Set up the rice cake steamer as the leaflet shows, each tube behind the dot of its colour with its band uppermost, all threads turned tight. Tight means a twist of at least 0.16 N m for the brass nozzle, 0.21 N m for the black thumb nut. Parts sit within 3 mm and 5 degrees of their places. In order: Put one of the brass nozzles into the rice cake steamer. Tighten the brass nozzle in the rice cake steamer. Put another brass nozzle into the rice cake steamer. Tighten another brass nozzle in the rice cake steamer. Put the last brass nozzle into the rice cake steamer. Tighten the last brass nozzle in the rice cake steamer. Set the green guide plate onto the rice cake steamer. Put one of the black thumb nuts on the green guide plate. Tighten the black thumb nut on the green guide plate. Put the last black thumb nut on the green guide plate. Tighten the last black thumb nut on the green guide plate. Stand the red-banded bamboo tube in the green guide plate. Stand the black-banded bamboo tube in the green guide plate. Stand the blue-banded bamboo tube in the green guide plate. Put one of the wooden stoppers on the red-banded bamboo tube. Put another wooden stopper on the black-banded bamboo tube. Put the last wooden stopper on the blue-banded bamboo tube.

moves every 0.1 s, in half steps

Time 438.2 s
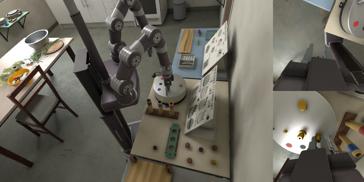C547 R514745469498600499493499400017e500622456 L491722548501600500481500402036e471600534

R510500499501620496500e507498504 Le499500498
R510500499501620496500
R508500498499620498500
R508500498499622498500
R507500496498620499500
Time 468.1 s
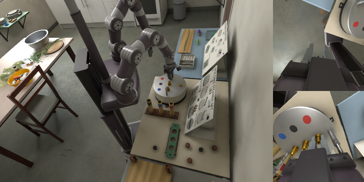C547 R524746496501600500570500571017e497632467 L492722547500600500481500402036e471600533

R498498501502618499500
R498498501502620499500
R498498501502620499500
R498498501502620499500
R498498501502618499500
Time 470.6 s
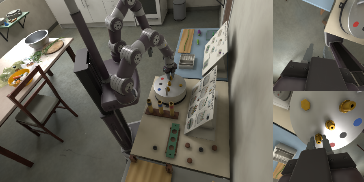C547 R524746496501600500418501442027e497632467 L492722547500600500481500402036e471600533

R499498498500380500500
R499498498500380500500
R497498497500382500500
R497498497498382501500
R498498499498382501500
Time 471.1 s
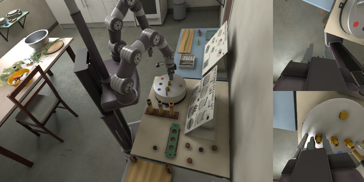C547 R524746496500600500517500401027e497632467 L492722547500600500481500402036e471600533

R499500498500380500500
R499500498500380500500
R499498498500396500472
R498498499500480500500
R497498497500568500500
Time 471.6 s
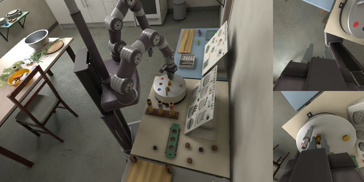C547 R524746497500600500571500430017e497632467 L492722547500600500481500402036e471600533

R497498497500608500500
R498498499500616500500
R498498499500614500500
R498498499502616499500
R496498499502616499500
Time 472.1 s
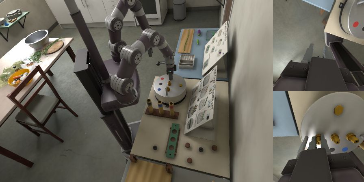C547 R524746496500600500472500404017e497632467 L492722547500600500481500402036e471600533

R496498499500616500500
R496498501502614499500
R496498501502614499500
R498498501502616499500
R498498501500608500500
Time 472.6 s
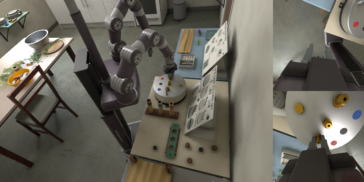C547 R524746496500600500402500478018e497632467 L492722548500600500481500402036e471600533

R499498498500568500500
hold
hold
R499498498499502498500
hold
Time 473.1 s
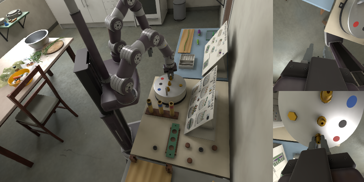C547 R524746497500600500400500498017e497632467 L492722547500600500481500402036e471600533

hold
R499498498502530499500
R499498498502560499500
R499498498500570500500
R499498498500568500500
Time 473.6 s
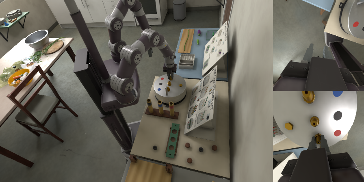C547 R524746497500600500408500538018e497632467 L492722547500600500481500402036e471600533

R499498498499544498500
hold
hold
hold
R497498497500500500510
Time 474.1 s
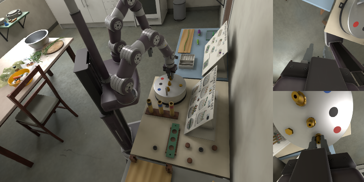C547 R524746497500600500413500550020e497632467 L492722547500600500481500402036e471600533

hold
hold
hold
R499500498502476499500
R499500498500434500500
R498498499500406500500
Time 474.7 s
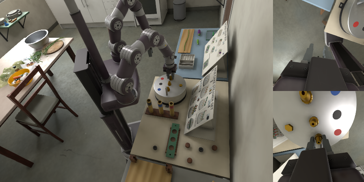C547 R524747496500600500407500537027e497632467 L492722547500600500481500402036e471600533

R498498499500396500500
R499498496500418500509
R499500496500460500500
hold
hold
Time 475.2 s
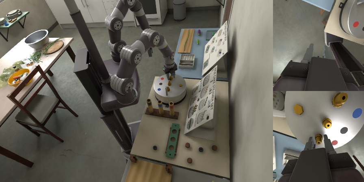C547 R524747496500600500404501472036e497632467 L492722547500600500481500402036e471600533

R498502499
R498506499
R498508499
R499508498
R499506498500500500463
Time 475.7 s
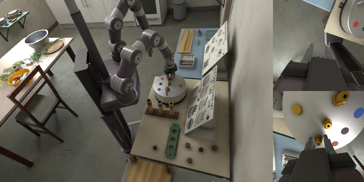C547 R524749497500600500404500473036e497634468 L492722547500600500481500402036e471600533

hold
hold
hold
R499498498502524499500
R499498498502566499500
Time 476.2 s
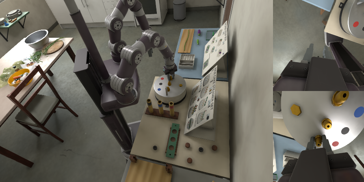C547 R524749496500600500402500480027e498634468 L492722547500600500481500402036e471600533

R499498498500596500500
R499498498499606498500
R499498498499584498500
R499498498500542500500
hold
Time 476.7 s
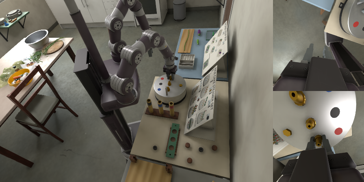C547 R524749497500600500413500550027e498634468 L492722547500600500481500402036e471600533

hold
R498498499502500499510
R498498499502500499507
hold
hold
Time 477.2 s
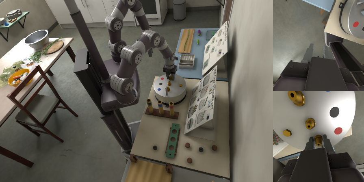C547 R524749497500600501413500550033e498634468 L492722547500600500481500402036e471600533

R499498498499494498500
R499498496499456498500
R497498497500416500500
R498498499498402501500
R499498498500412500466
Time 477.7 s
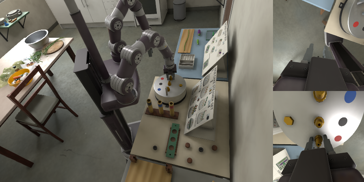C547 R524749496501600500400501502033e497634468 L492722547500600500481500402036e471600533

R499500498500446500500
hold
hold
R499498498500500500500
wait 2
R499498498500506500500
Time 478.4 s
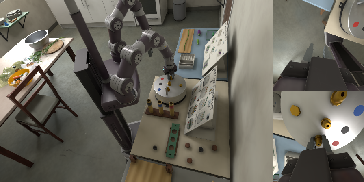C547 R524749496501600500402501478026e497634468 L492722547500600500481500402036e471600533

R499498498500514500500
R499498498502518499500
R499498498500494500500
hold
hold
